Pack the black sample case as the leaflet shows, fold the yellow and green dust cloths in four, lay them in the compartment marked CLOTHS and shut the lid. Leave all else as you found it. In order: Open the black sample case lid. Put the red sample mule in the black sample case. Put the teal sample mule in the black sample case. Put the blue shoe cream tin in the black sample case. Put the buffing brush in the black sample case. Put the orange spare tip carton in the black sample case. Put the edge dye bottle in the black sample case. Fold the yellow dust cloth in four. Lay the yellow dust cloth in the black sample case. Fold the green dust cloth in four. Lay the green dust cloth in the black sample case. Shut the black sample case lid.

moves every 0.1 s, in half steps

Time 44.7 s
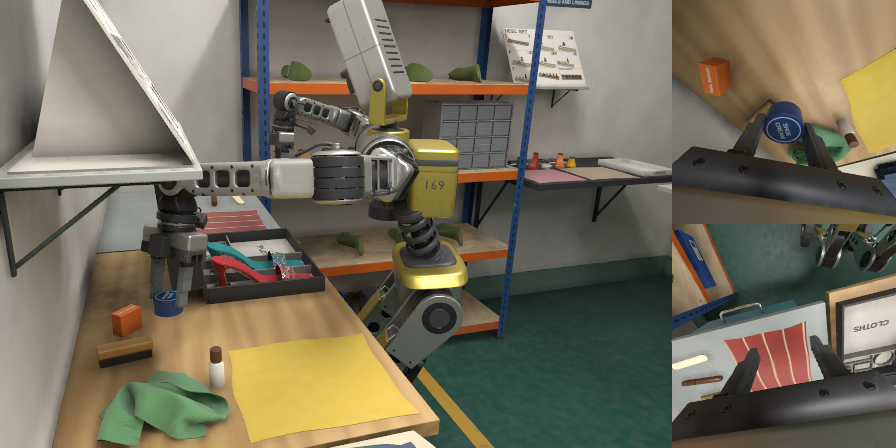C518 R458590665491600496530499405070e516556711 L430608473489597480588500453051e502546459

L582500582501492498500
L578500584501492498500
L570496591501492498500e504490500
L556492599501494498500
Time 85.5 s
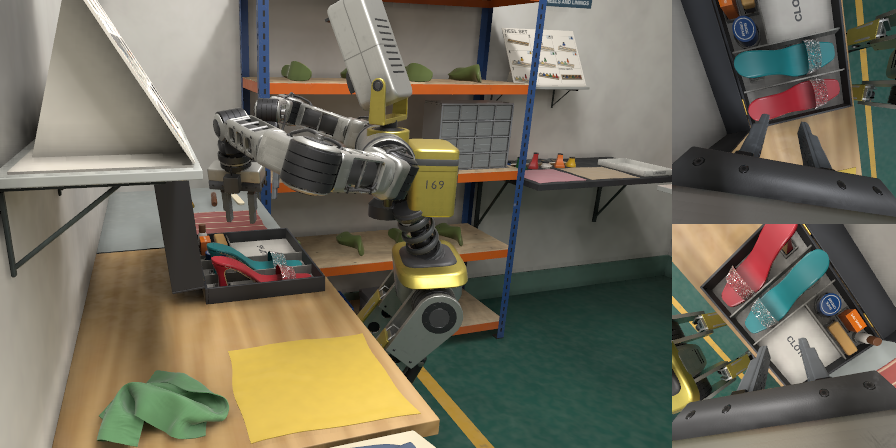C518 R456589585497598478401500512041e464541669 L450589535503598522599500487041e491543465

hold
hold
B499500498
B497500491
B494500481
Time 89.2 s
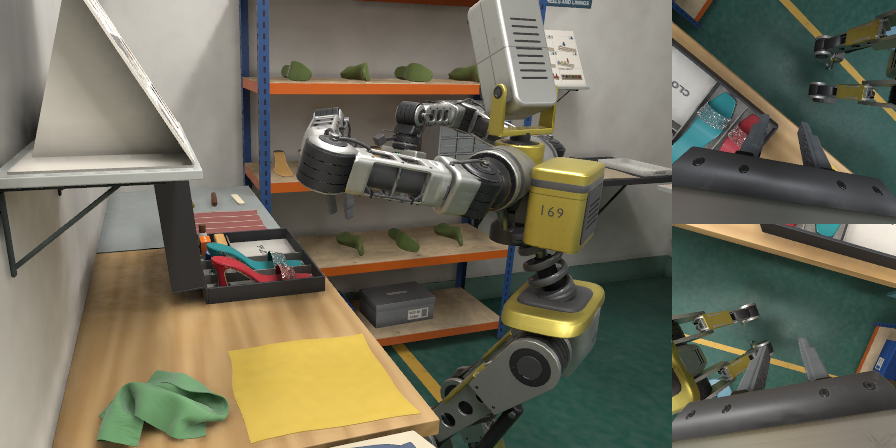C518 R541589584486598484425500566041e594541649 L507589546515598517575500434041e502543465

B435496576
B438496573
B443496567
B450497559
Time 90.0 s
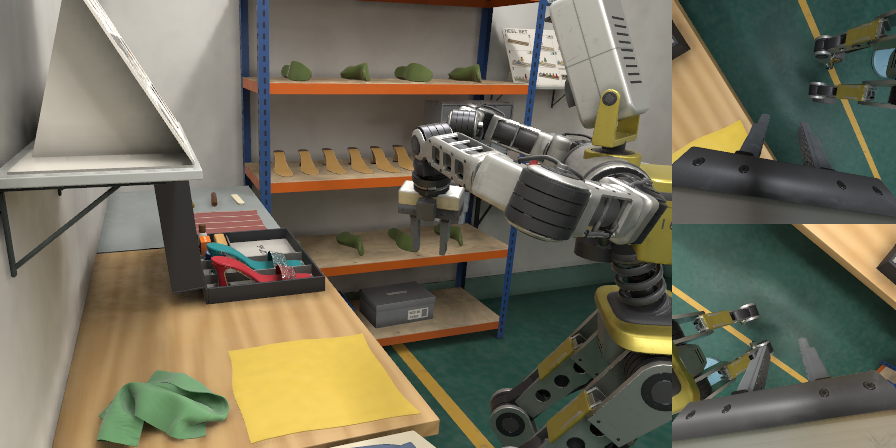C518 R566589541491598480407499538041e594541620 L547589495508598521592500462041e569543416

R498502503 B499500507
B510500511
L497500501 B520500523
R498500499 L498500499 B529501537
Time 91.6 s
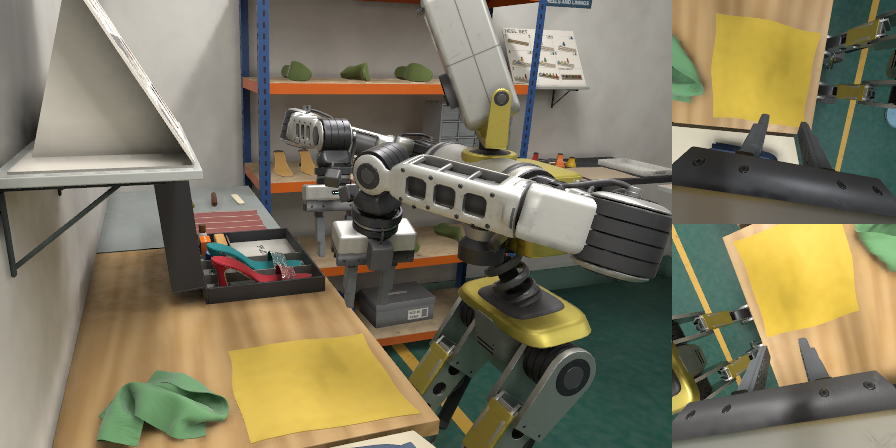C518 R501589483505598479403500476041e478541564 L513589434495598521597500524041e577543384

L501498503 B523501530
R501498503 B513500517
L499500502
hold
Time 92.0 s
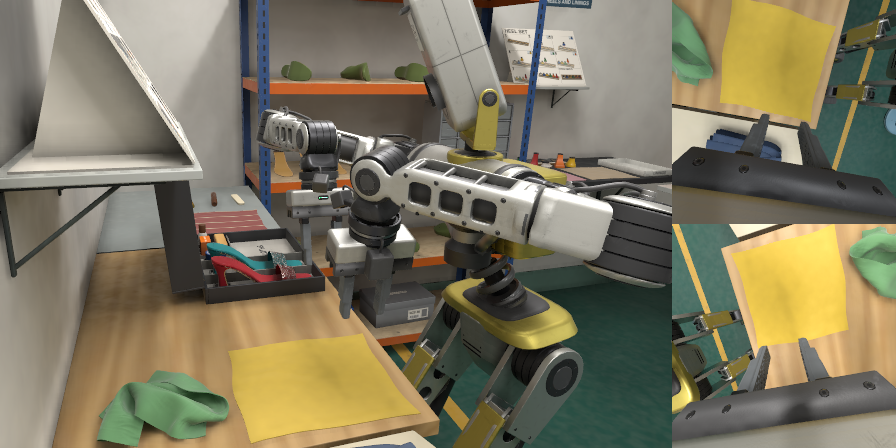C518 R496589476506598479405500470041e469541555 L512589428494598521595500530041e578543381

R501500503
hold
L500500500
hold
hold
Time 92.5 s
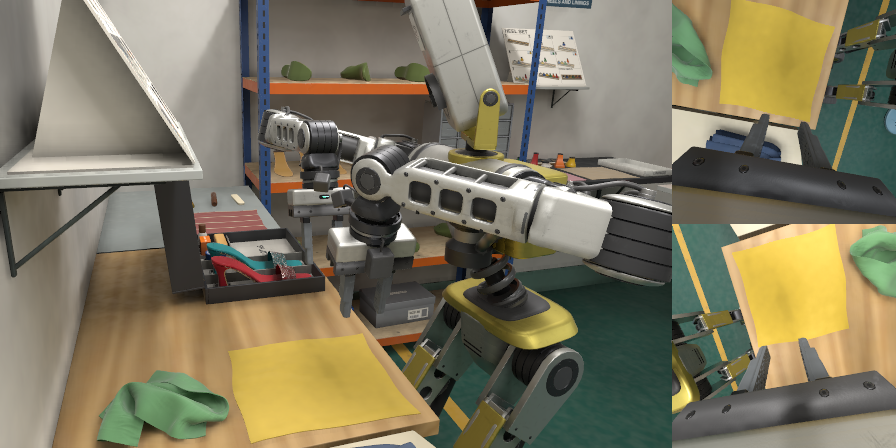C518 R497589476506598479404500470041e469542556 L512589428493598521596500530041e578543381

R492530498 L489530498
R481562496 L481564496
R472590496 L471590495
R469602494 L466600494
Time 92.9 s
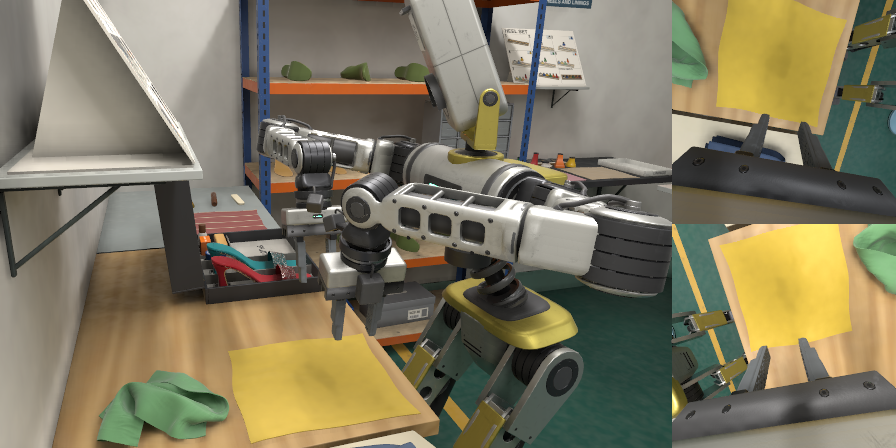C518 R494598476506598479405500470041e468548556 L509598428494598521596500529041e575547381

R467608493 L466608494e466532503
R469604494 L467606493
R477590496 L475590495
R486572496 L485572498
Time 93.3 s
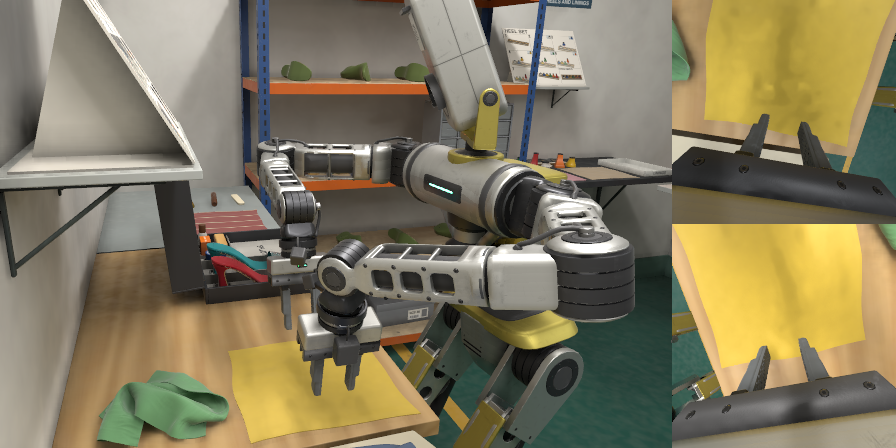C518 R487622475506598479404500470041e467560556 L501622427494598521596500529041e568555382

R494552499 L494552499
R498538499500502500500 L498538499
R500522500 L500522500
R500512500500500500491 L500512500500502500491
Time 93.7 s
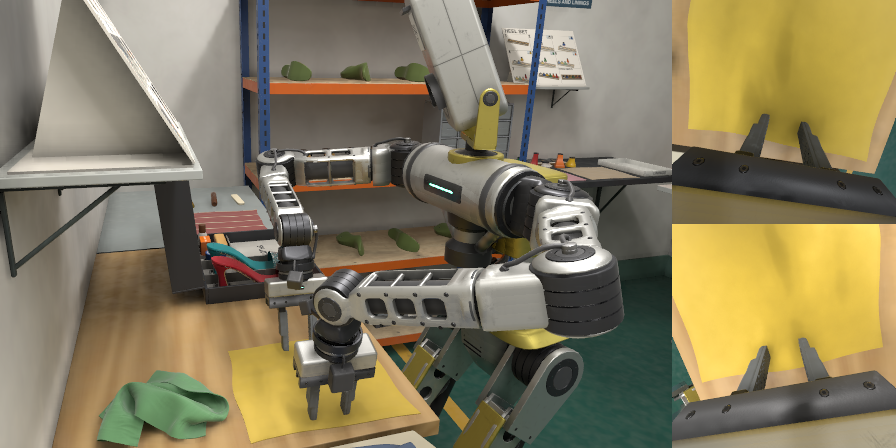C518 R486631474506598479404500471041e467564555 L501631426494598521596500529041e566558383

R499504502e499492502
R499504502500500500490e499492502 L501504498500500500490
R498504503500500500490e500498504 L500504496500500500490
R499504506501500498490e501504503 L501504494500500500490
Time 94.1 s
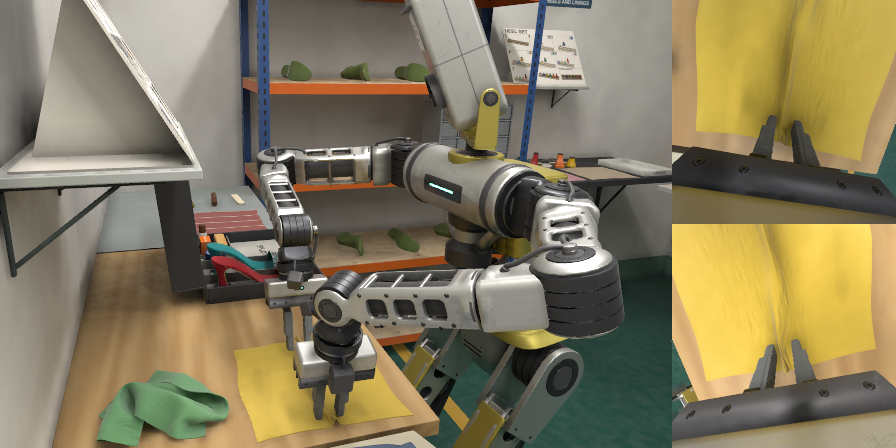C518 R486631474506597478404500471022e467563555 L500631426493598521596501529022e566558383

R499504506501500498490 L503504495501500498490
R499504506502500501490 L505504496501498498491
R499504506502500501494 L503506495498498499494
R499504506503500499494 L504504493498500499500
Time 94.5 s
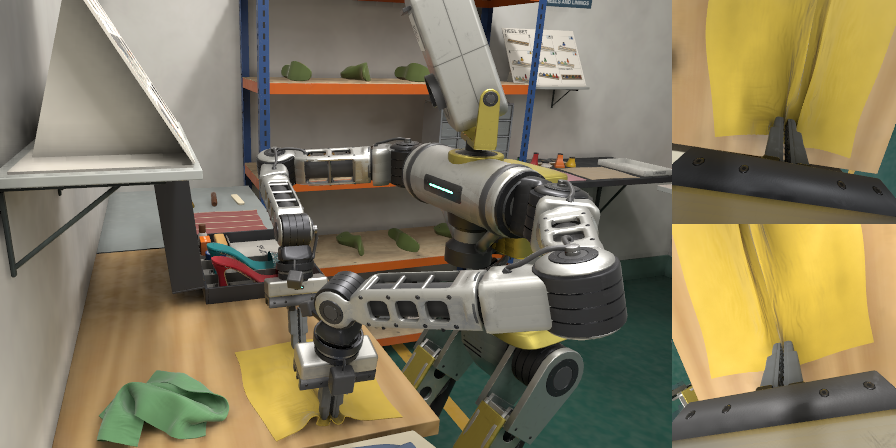C518 R486631475506597478405500470003e467564556 L501631426493597521596501529005e566559382

hold
hold
hold
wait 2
R499478509 L504478500
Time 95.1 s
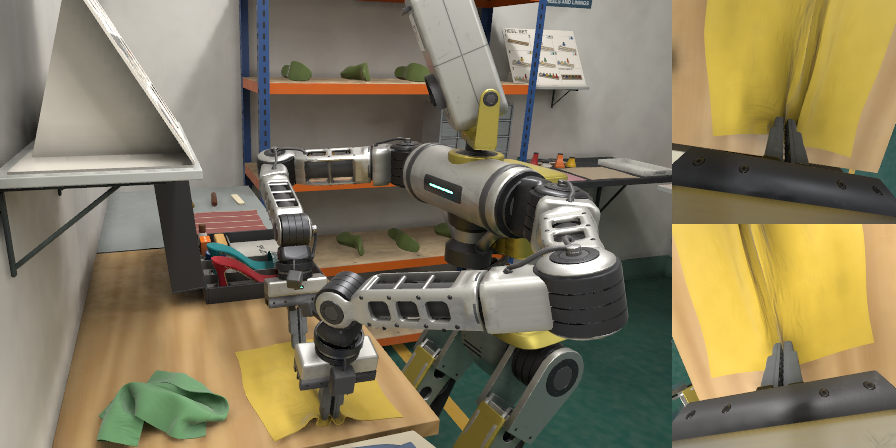C518 R486631475507597478405500470003e467564556 L501631426493597522596501529005e567559382

R503452515 L507452508
R510432527 L513432526498498499495e504466500
R517426538502500501500 L517426542e502462501
R519426543 L520426549498500499500e495466504
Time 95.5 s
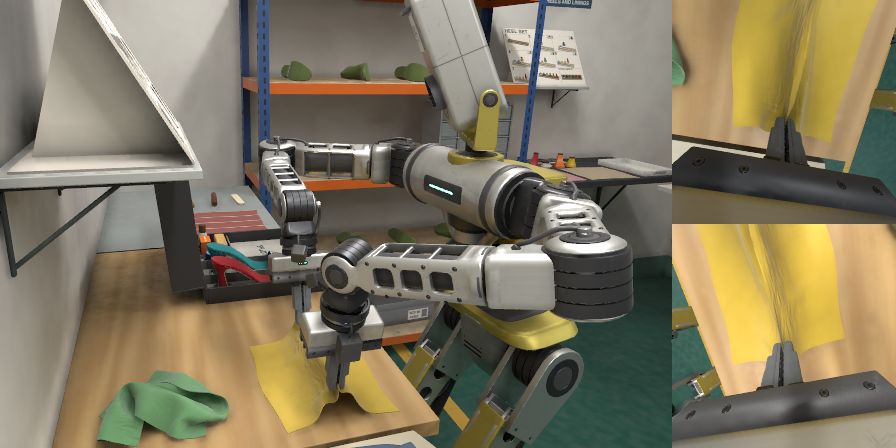C518 R488619480506598479404500470003e467557561 L503619431493598521595500530002e568553382

R522428542502498501500 L521428551497500498500e490468506
R522432545504498498500 L522432554498498496500e486464508
R525434549505498496500 L524434558500498496500
R529440558505498491500 L530440564503498490500
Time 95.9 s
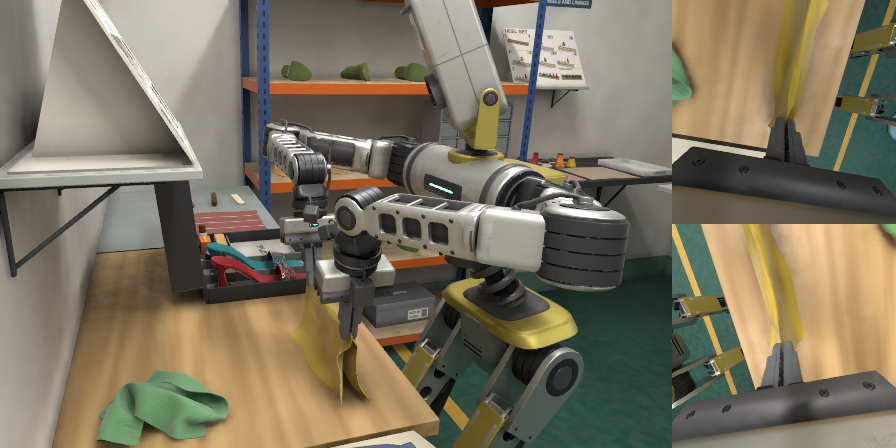C518 R493604490507598481405501470003e469549570 L508604442495598519595499531002e565545384

R530452561505498487500 L533454563505498484500
R511486548509498473500 L515484550509498473500
R487518527513498461500 L489516531515498462500
R459538504513498461500 L460538505515500462500
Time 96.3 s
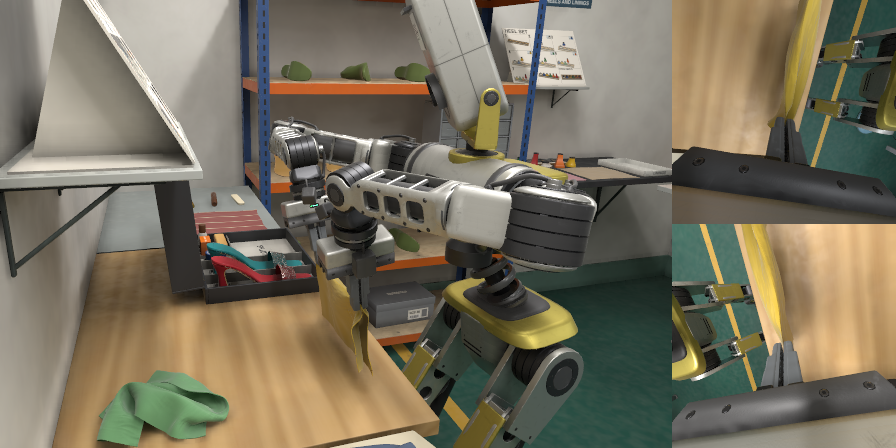C518 R495599500525596487407520469003e471551578 L511599453513596525593479532002e555544388

R441544487511498469500 L442546485510500471500
R432546477508500479500 L432546477507500481500
R429548475506500485500 L429546475504500486500e449526533
R431550476505500491500 L431548476503500490500e449524537
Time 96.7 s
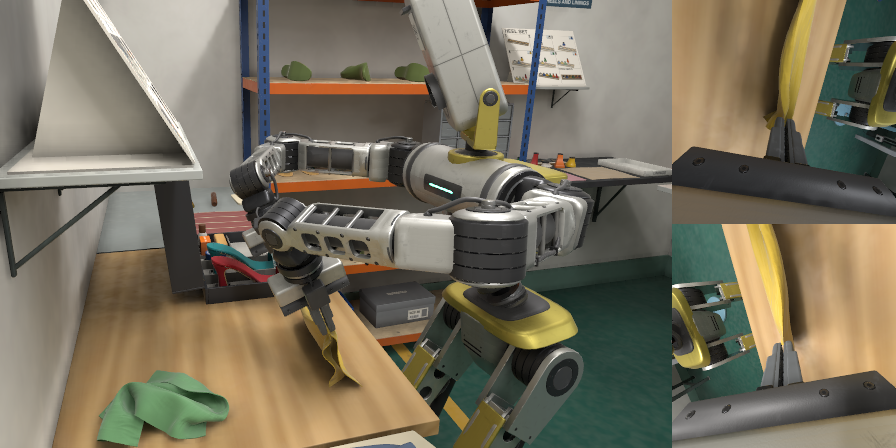C518 R481609496543590493413539470003e469558571 L497609449529590531587461529002e543551395

R433552475504500493500e492520454 L432552477502500492500
R437558477503500495500e495524456 L435558476501500494500
R439560478e496526454 L439562478
R448556482500500500500e497524457 L446558481500500500500
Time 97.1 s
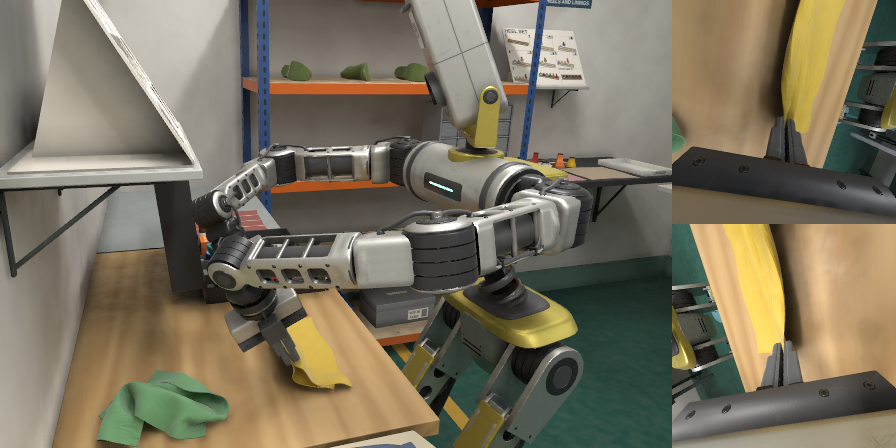C518 R469619492547588495415544471003e468564561 L485619445534588533585456528002e532558404

R458546485 L459548483
R477526491 L477526491
R492510498 L492508498
hold
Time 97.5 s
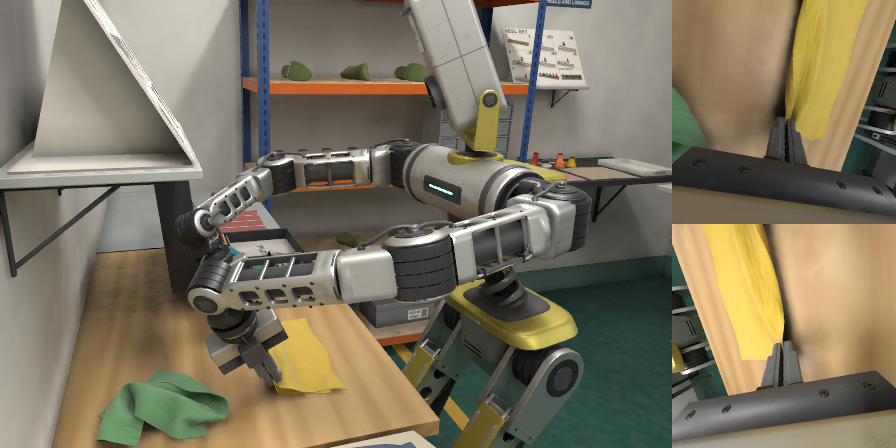C518 R462627490547588495415544471003e467567556 L478627443534588533585456528002e528563410

hold
R500500500500502500521 L501500498500500500522
hold
L500500500
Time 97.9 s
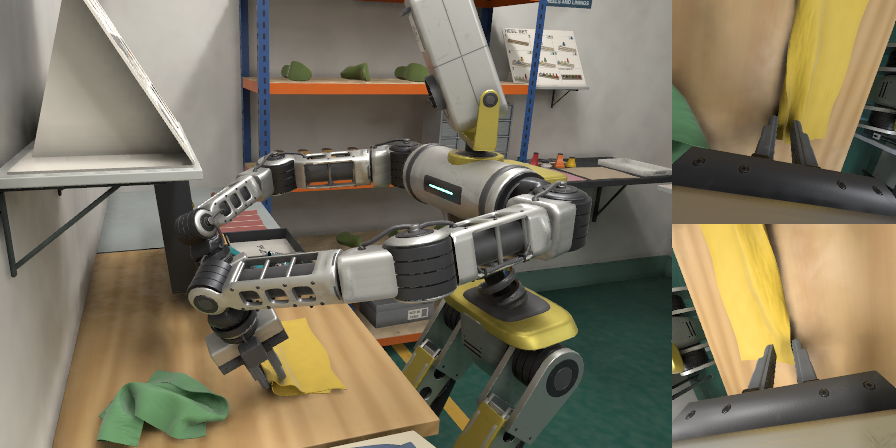C518 R462627490547588495415544471024e467567556 L478627442534588533586457528025e528563409

hold
R497496501 L498498499
R488476500 L494484494
R481458501499504502505 L488468489
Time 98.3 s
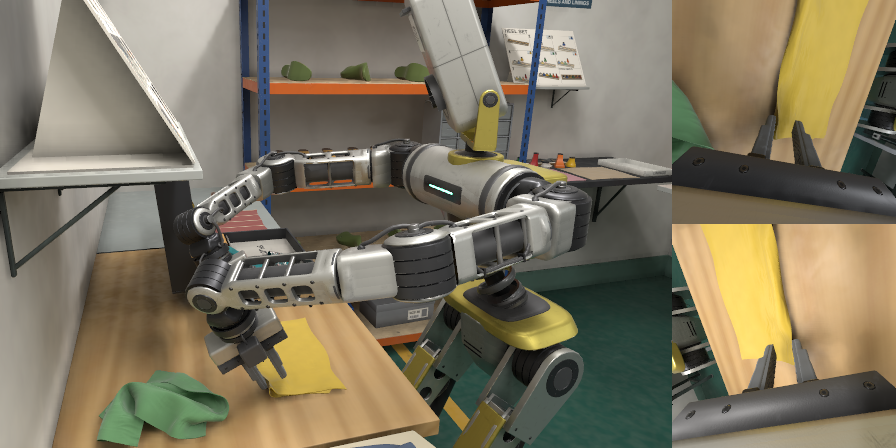C518 R461626490547588495415544472024e467566556 L478626442534588533585457528024e528562410

R493460489500520507500 L489460482499500502500
R510474478502540513503 L497462477499498506504
R522488474503550515500 L509466468498498515500
R527496474505552515505 L521470459497498521504
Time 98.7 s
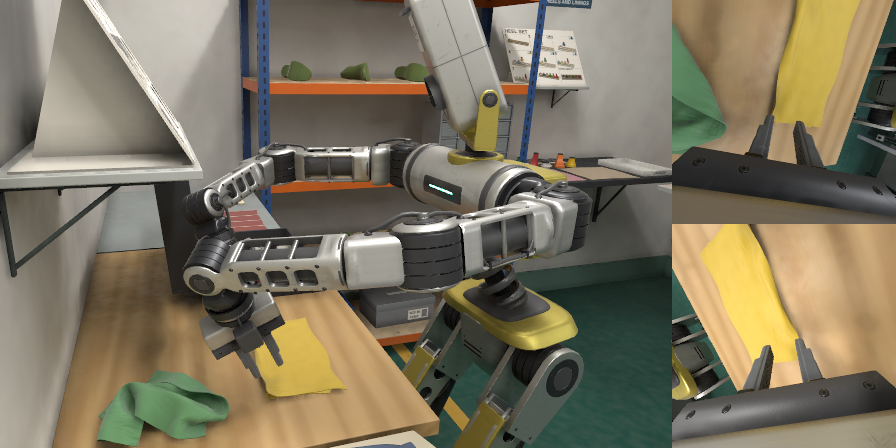C518 R462619486537592486407536494032e467562561 L477618437529590532587462530028e531558406

R528498472508552514500 L526470455498498524500
R528498472510554515504 L528472456498498524503
R528498475511554513500 L527472458498498524500
R530498476512554511504 L527472458498500524504
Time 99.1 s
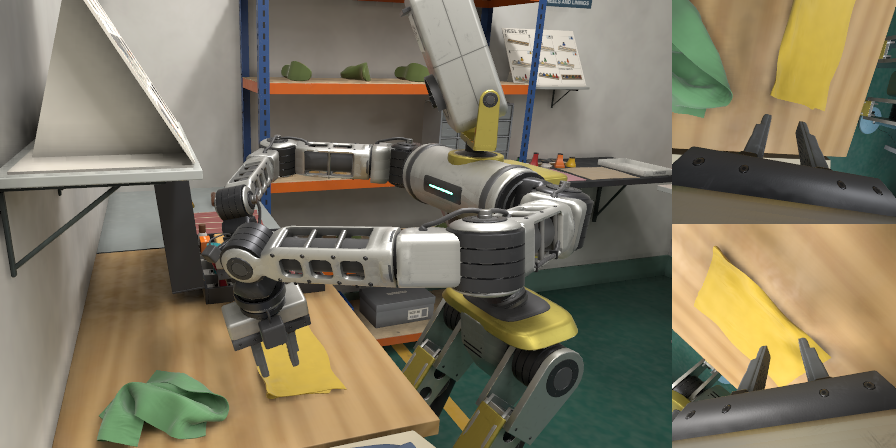C518 R468619480520596481409525533041e467557562 L483612427511595530593479531036e546553393

R529498478513554510500 L526472455496500523500
R529498478513554510504 L525472457497498521500
R529498478516554509500e501470454 L525474461498500520500
R529498478517556507504e503470446 L522478466499500518500
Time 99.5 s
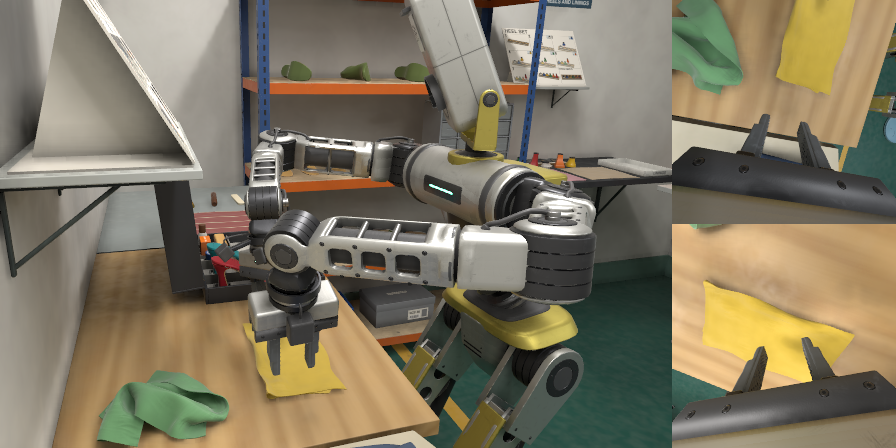C518 R474619475506599486428514567049e467552554 L488606418495596528595495532040e560551385

R531498479516556505500e505476447 L512486479498500511500
R532498481517554503503 L504496493500500504503
R528496484516548500500 L499500502500500500500
R524498486512540500500
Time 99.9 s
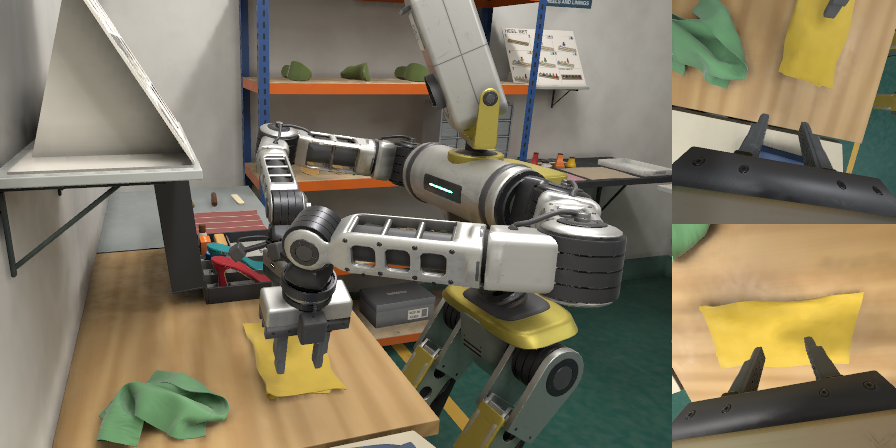C518 R481618471500600497458503591056e469548542 L490604416490596528595500532043e565550383

R514500492507524500500
hold
hold
hold
hold
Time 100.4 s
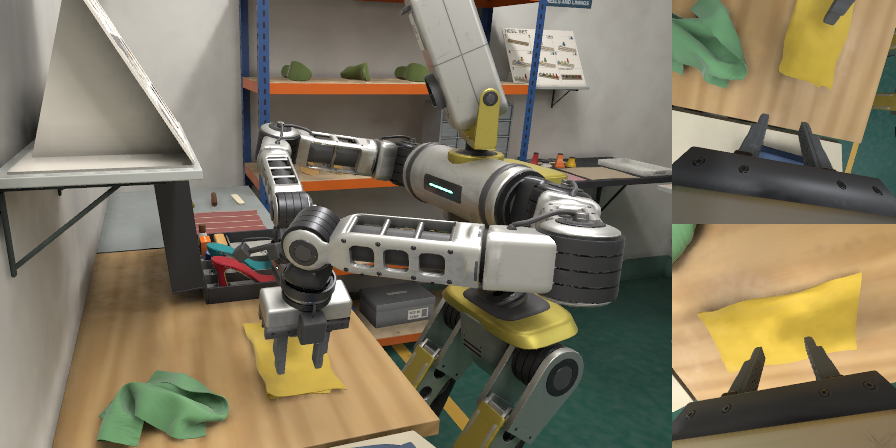C518 R483618470500600500468500595056e469547539 L490604416491596528595500532043e565550383

R496520502
R495540504500502500500
R495548504
R495546504498502499500
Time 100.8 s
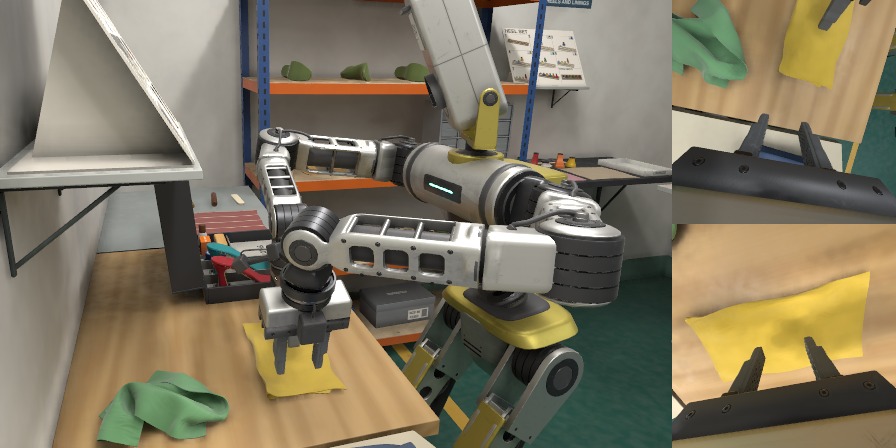C518 R482625471500600500469500595056e469551539 L490604416491596528595500532043e565550383

R498540503
R499530502
R500518500
R500510500499500502489
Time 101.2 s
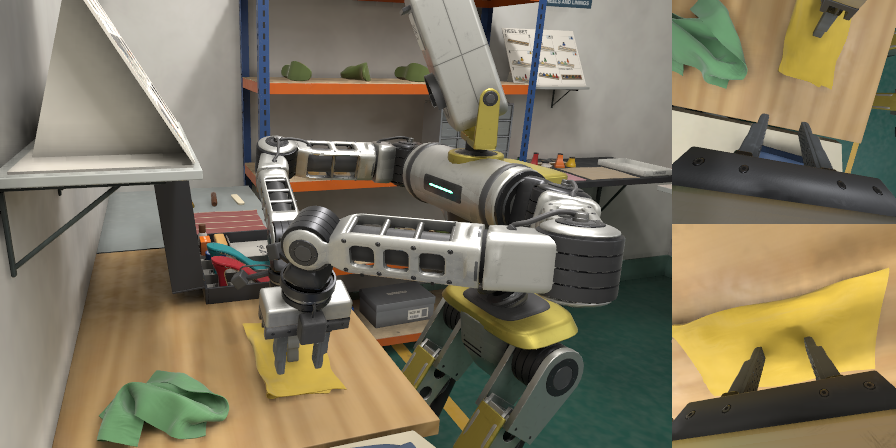C518 R481631471500600499470501595056e469555539 L490604416491596528595500532043e565550383

hold
R502504501500500500490
R504504500501500498490
R504504500501500498490
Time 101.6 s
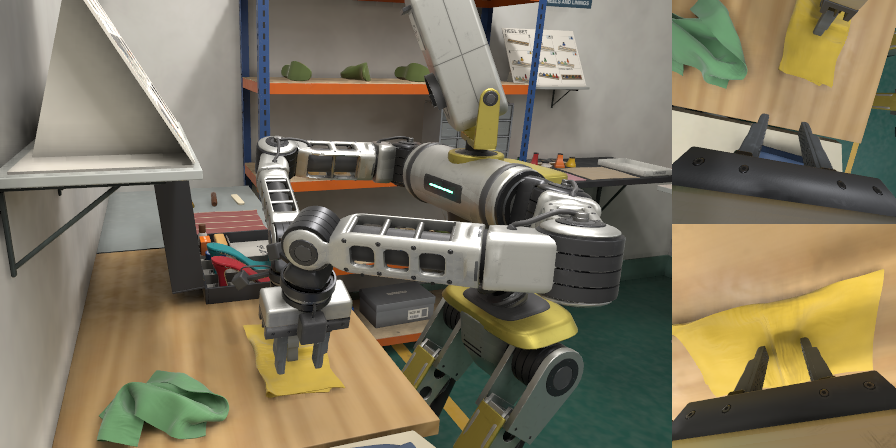C518 R482631471500600499470500595045e469555539 L490604416491596528595500532043e565550383

R506504501500500500490
R505504503500500500490
R505504503500500500490
R503504502500500500490
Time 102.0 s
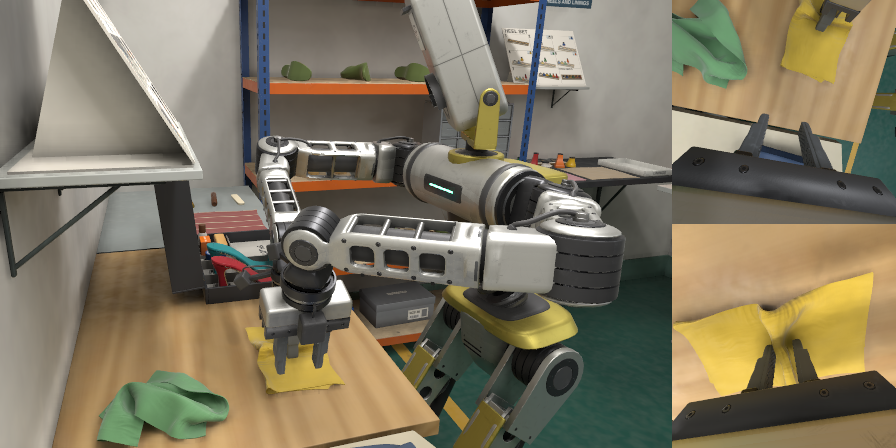C518 R482631471500600499470501595026e469555539 L490604416491596528595500532043e565550383

R505504503501500498490
R503504502501500498492
R503504502500500500492
R502504501500500500495
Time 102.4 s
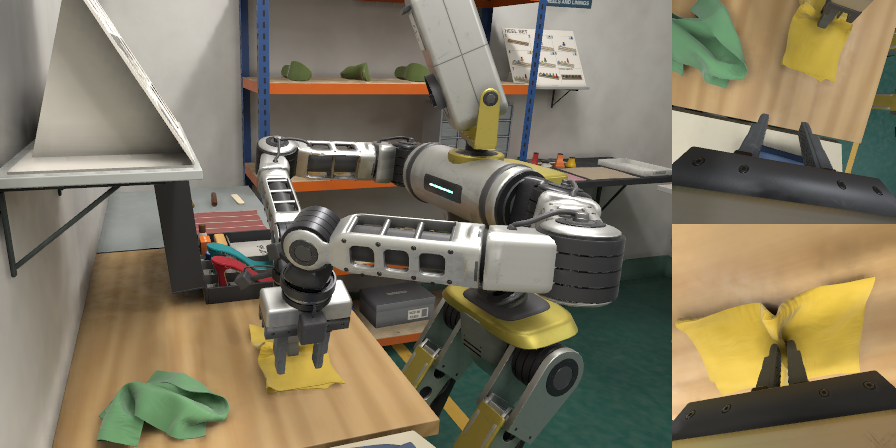C518 R483631471500600499470501595010e469555539 L490604416491596528595500532043e565550383

R502502501501500498495
R501498503
R501492503
R500482500
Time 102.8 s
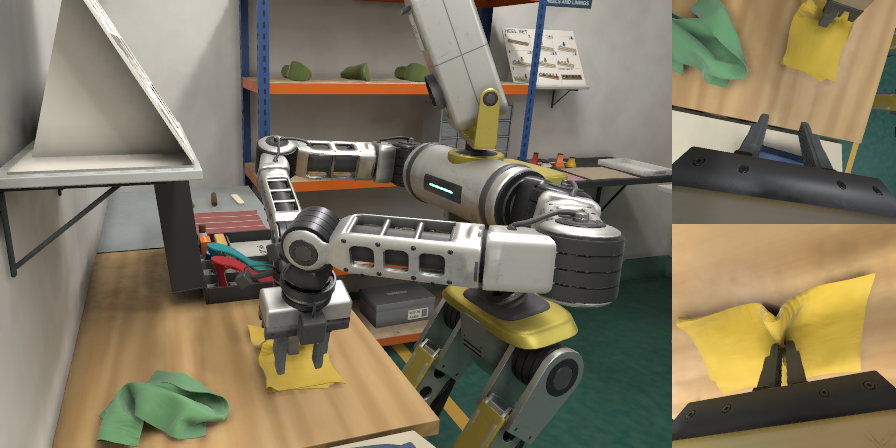C518 R483631472500600500470500595008e469554539 L490604416491596528595500532043e565550383

R500474500
R500470500
R500480500
hold
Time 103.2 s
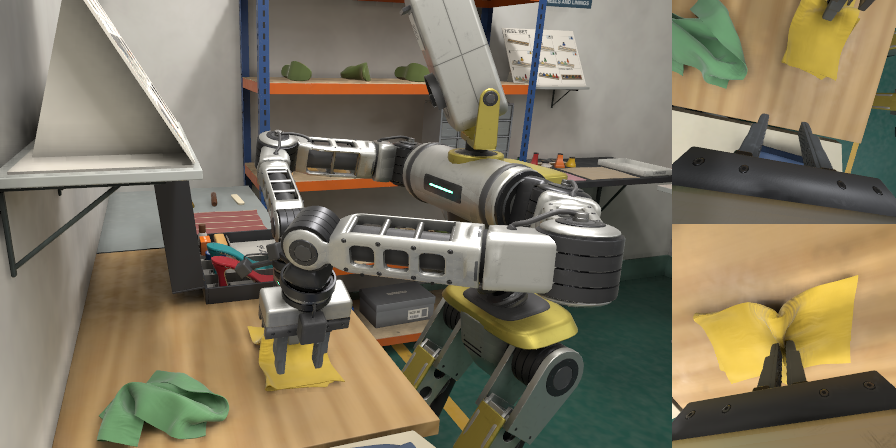C518 R483626472500600500470501595008e469552540 L490604416491596528595500532043e565550383

hold
hold
R500512500
R500522500
R500526500
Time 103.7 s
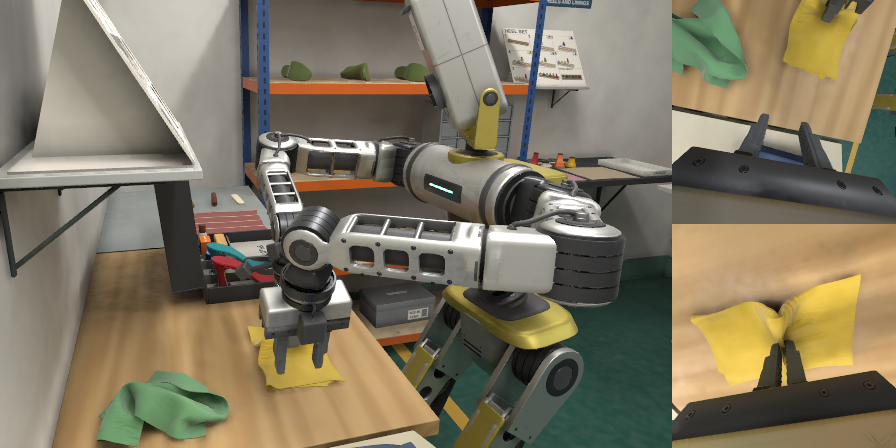C518 R483628472500600500470500595008e469553540 L490604416491596528595500532043e565550383

R500522500500500500504
R500514500
R500506500500500500524
R500500500
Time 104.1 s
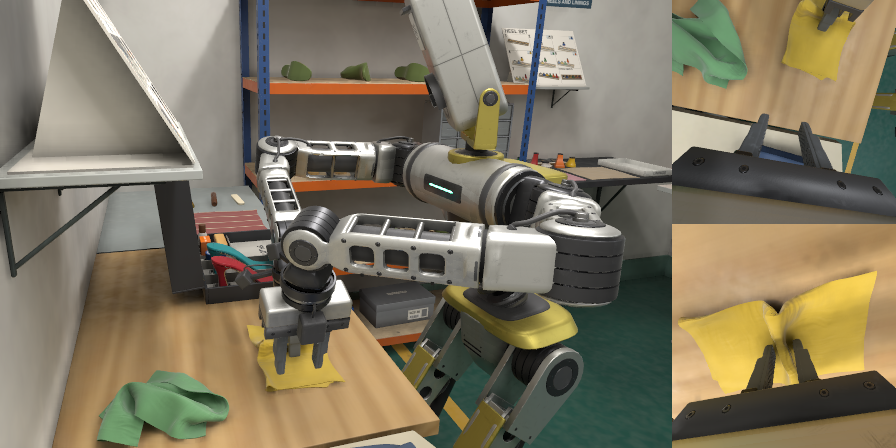C518 R483631472500600500470500595026e469555539 L490604416491596528595500532043e565550383

hold
R500504500
R500508500500500500488
hold
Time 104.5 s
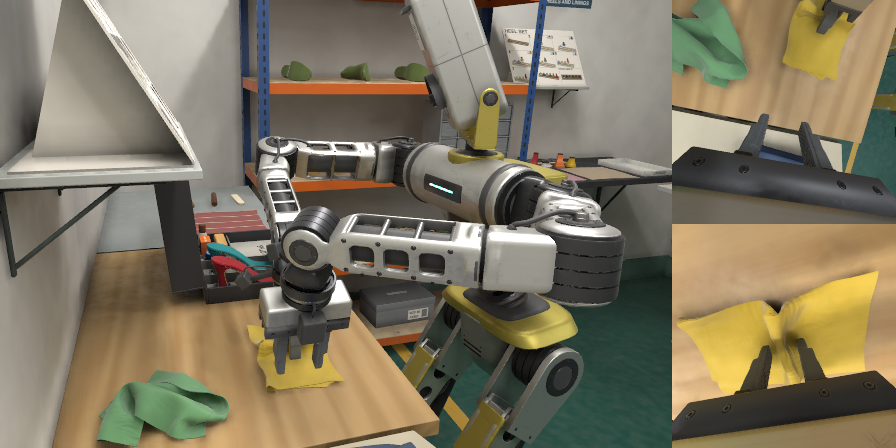C518 R483631472500600500470500595024e469555539 L490604416491596528595500532043e565550383

R502506501500500500490
R503506502500500500490
R505504503500500500493
R505504503500500500493
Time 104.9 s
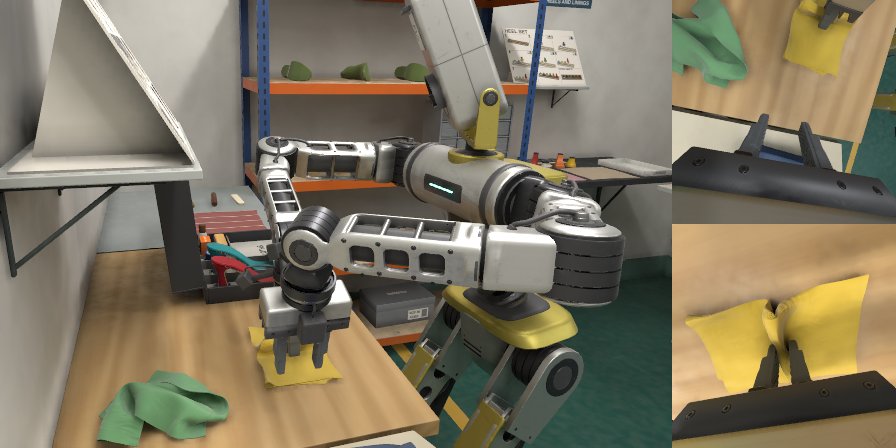C518 R483631472500600499470501595010e469555539 L490604416491596528595500532043e565550383

R503506502500500500495
R503506502500500500495
R503504502500500500495
R502504501501500498495
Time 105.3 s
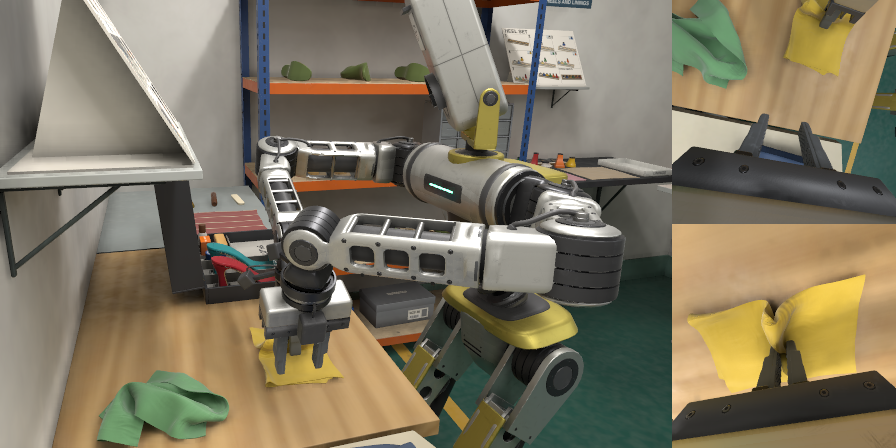C518 R484631472500600499470501595009e469555539 L490604416491596528595500532043e565550383

R501500503
R502492501
R500484500e502482497
R500474500e502476501
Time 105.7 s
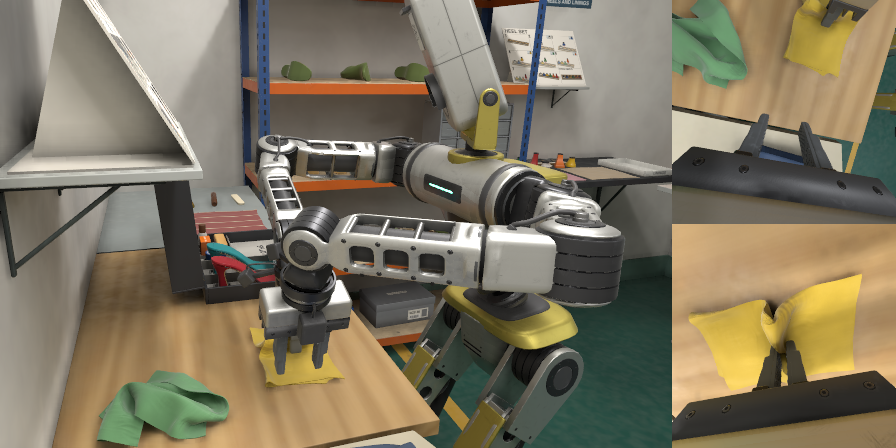C518 R484630472501600500470501595009e469553539 L490604416491596528595500532043e565550383

R500470500e501484503
R500480500
hold
hold
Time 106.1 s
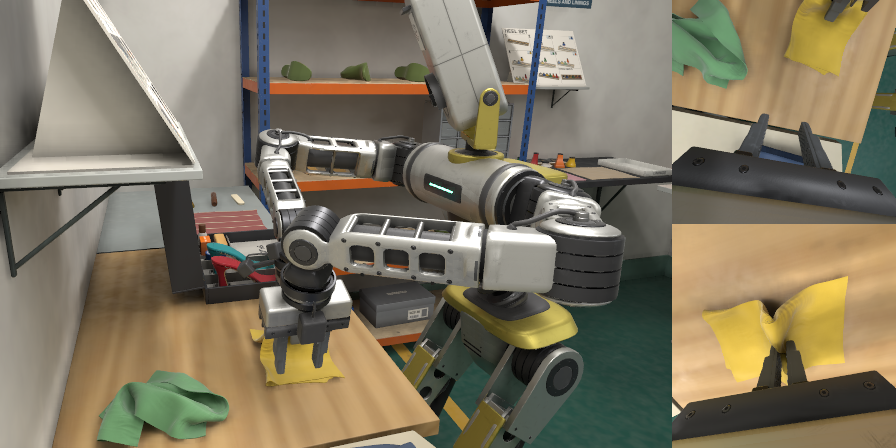C518 R484626472501600499470501595009e469551540 L490604416491596528595500532043e565550383

L500500500
R500502500
R500512500
R500522500
R500522500
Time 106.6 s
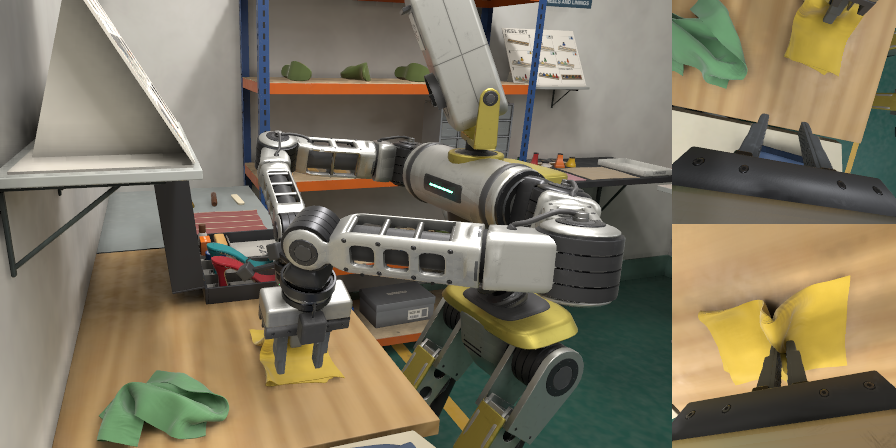C518 R484627472501600500470501595009e469552540 L490604416491596528595500532043e565550383

R500514500500500500511
hold
R500502500
hold
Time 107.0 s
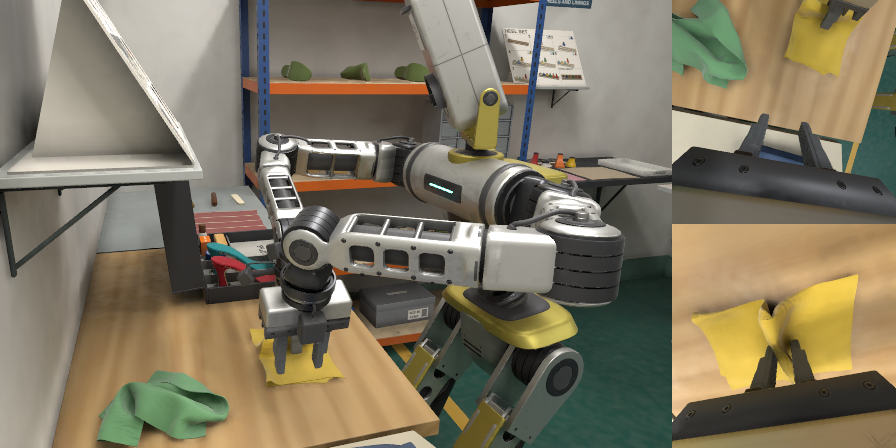C518 R484630472501600500470501595020e469553539 L490604416491596528595500532043e565550383

R500498500500500500512
R502486501
R508474502499500502508
R518468506
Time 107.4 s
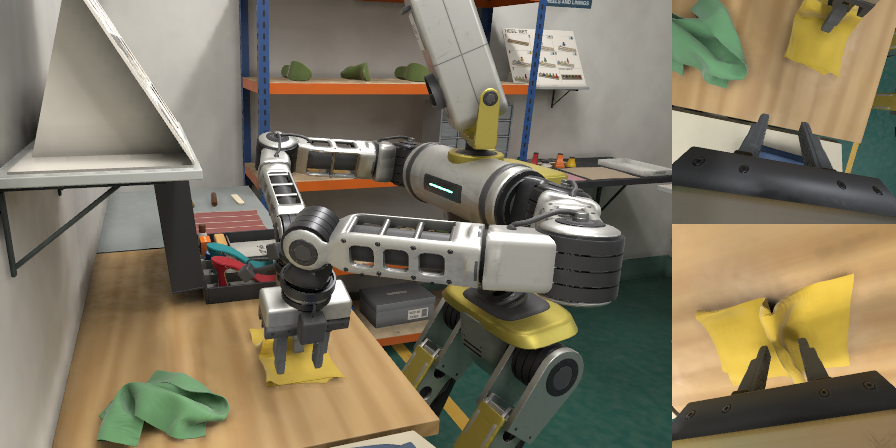C518 R485627472500600499470501595040e469552540 L490604416491596528595500532043e565550383

R525468510
R518480508
hold
hold
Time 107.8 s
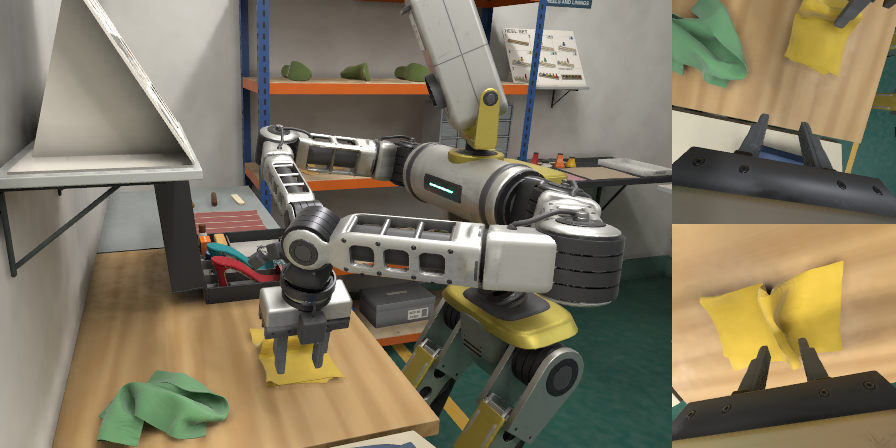C518 R488623474500600499470501595040e469549541 L490604416491596528595500532043e565550383

hold
hold
R491512499503500499496
R482522499503500499495
R482528499
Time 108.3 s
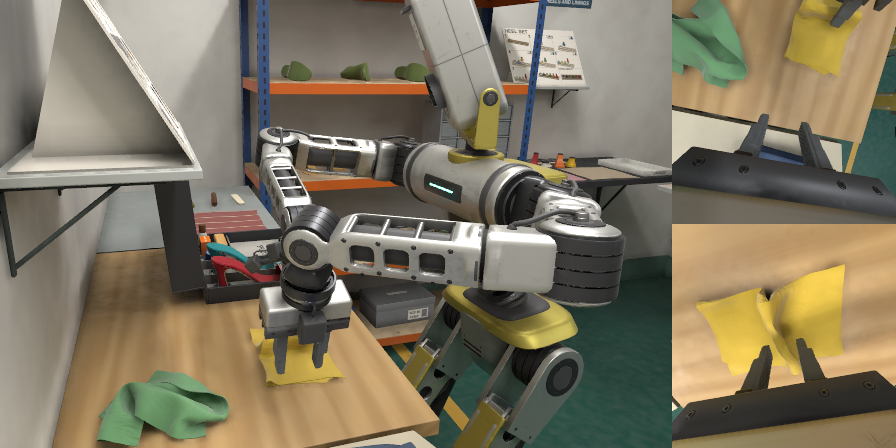C518 R486625473500600500470500595035e469551540 L490604416491596528595500532043e565550383

R488526500
R496524500
R500522500
R500518500
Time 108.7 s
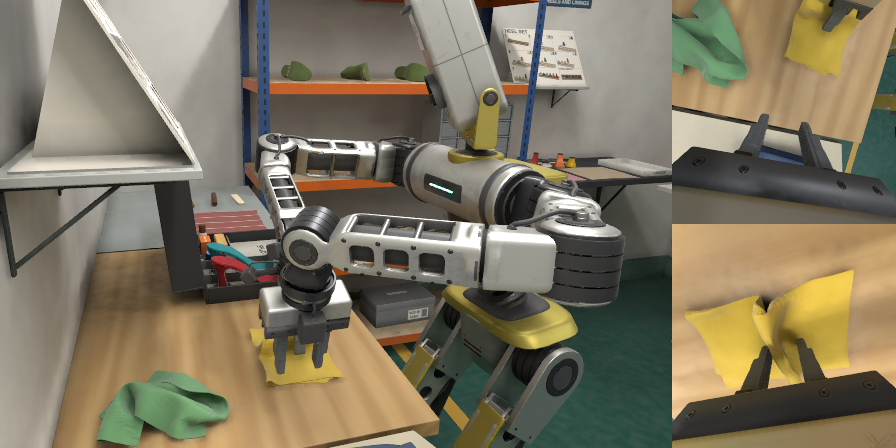C518 R485631473500600500470500595035e469554540 L490604416491596528595500532043e565550383

R500510500500500500491
hold
R502504501500500500492
R503504502
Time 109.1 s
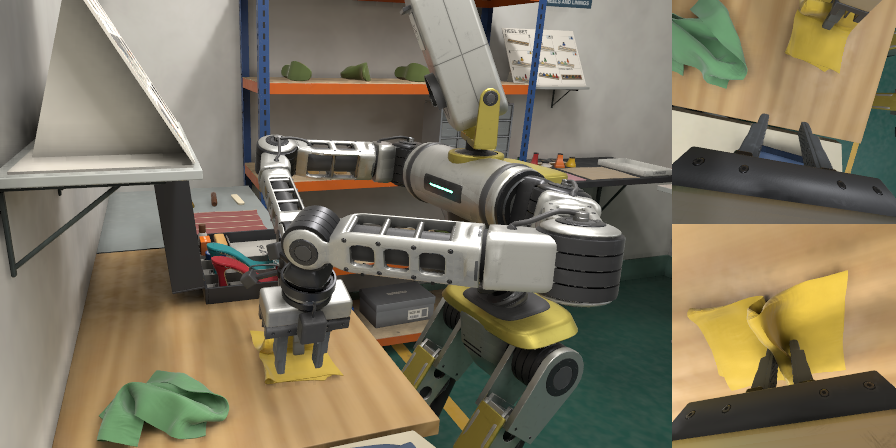C518 R485631473500600500470500595018e469554540 L490604416491596528595500532043e565550383

R503504502500500500491
R505504503
R503504502501500498495
R503504502501500498495
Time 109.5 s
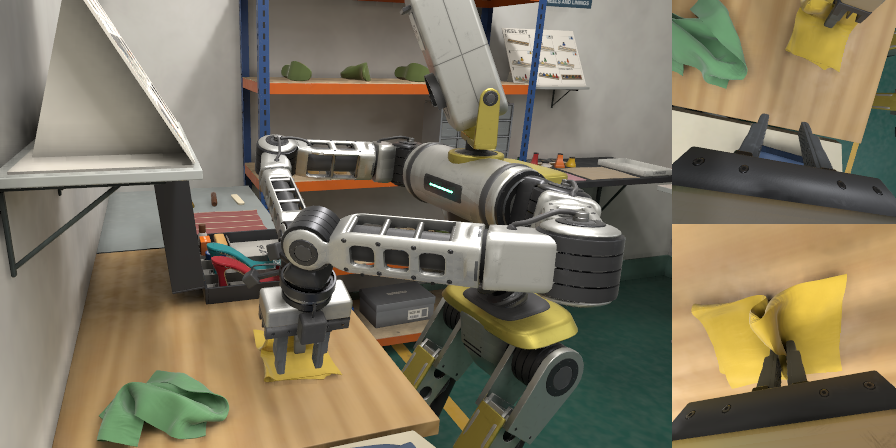C518 R486631474500600500470500595009e469554540 L490604416491596528595500532043e565550383

R503504502
hold
hold
R502502501
R502500501
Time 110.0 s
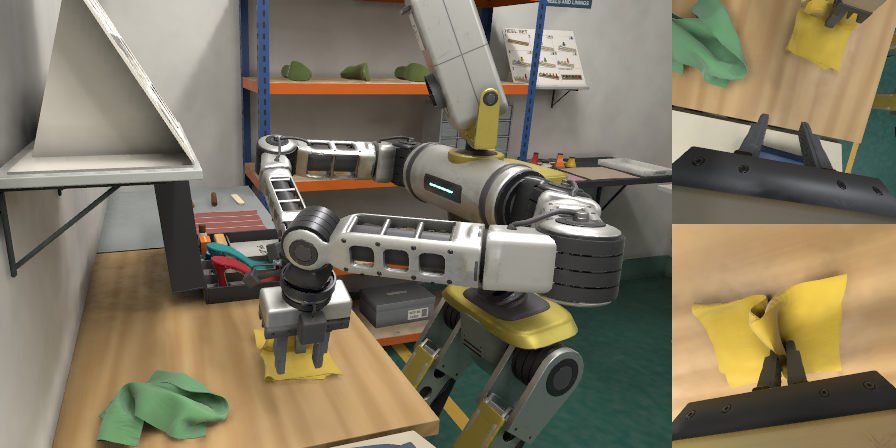C518 R486631474500600500470500595009e469554540 L490604416491596528595500532043e565550383

R502492501
R502482501
R500474500
R500472500
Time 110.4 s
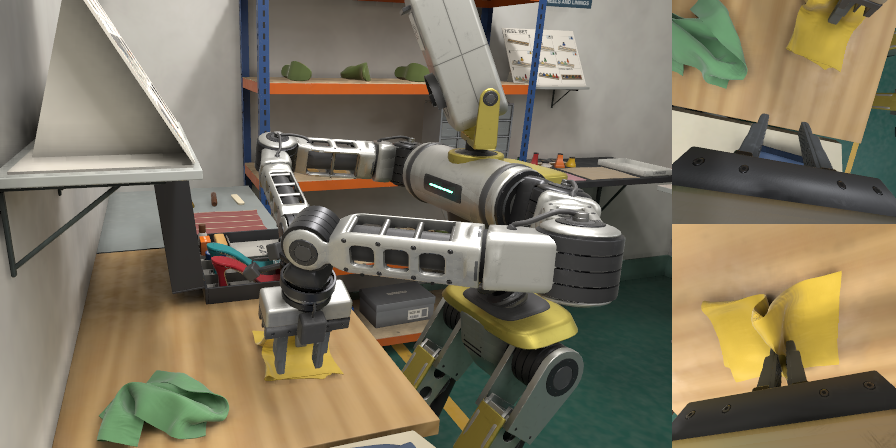C518 R486627474501600500470500595009e469553540 L490604416491596528595500532043e565550383

R500482500
R500492500
hold
hold
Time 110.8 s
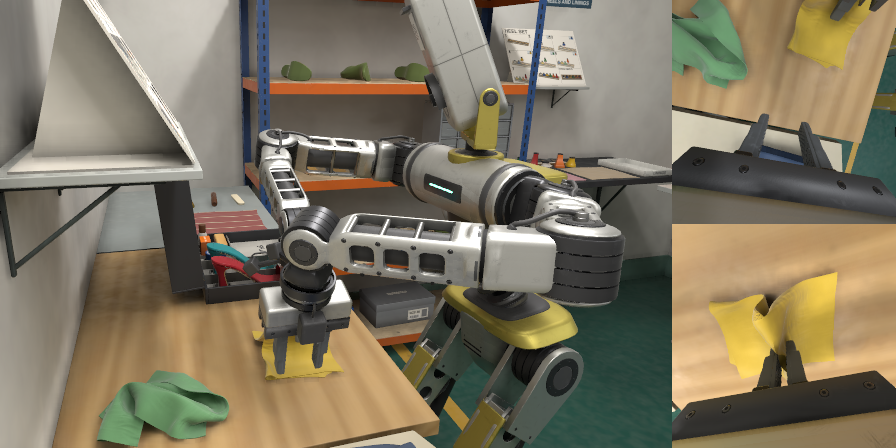C518 R486626474501600501470500595009e469551541 L490604416491596528595500532043e565550383

R500512500499500502500
R500524500
R500526500
R500520500500500500513
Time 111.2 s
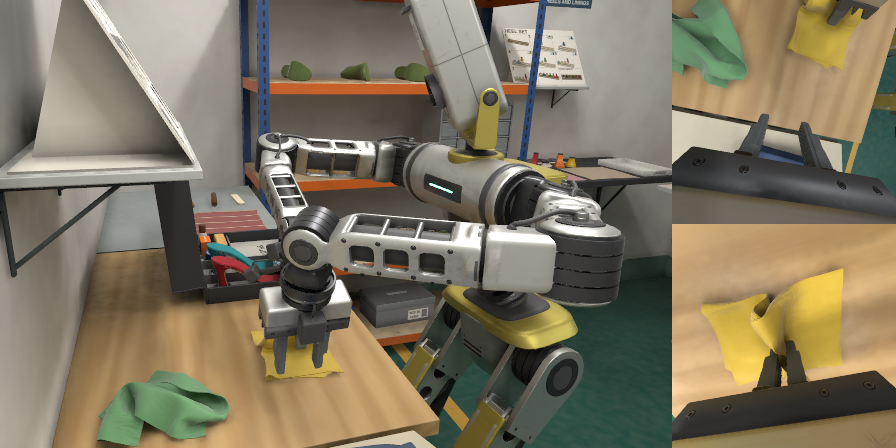C518 R486629474500600500470500595009e469553540 L490604416491596528595500532043e565550383

R498512503
R497502505
R495498504
R496500500
